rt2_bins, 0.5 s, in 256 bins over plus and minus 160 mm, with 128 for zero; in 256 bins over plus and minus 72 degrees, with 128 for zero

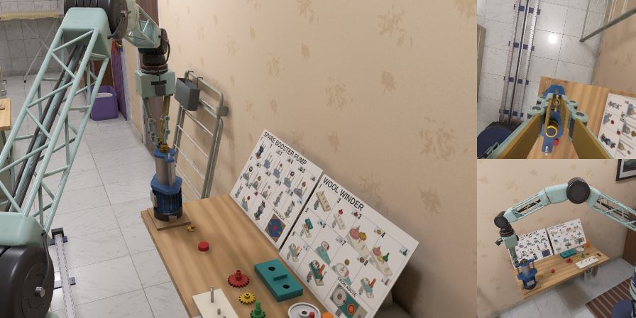R 1004 226 293, 0 0 -100, 71 -71 0, 17. Base. Camera -425 -557 913, 87 29 -40, 32 -95 0

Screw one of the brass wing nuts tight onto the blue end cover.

0 128 128 128 128 128 96 191 128 128 128
